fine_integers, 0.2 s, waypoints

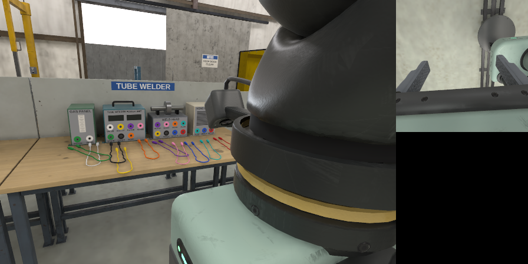R 213 372 358, 0 0 -100, 0 -100 0, 110. Base. Camera 158 452 530, 86 -41 -28, -42 -91 5
21253,37189,35766,-31416,-2,-14,11000,0,0,0

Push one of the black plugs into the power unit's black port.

21286,37183,35806,-31413,0,-1,11000,2672,-98,185
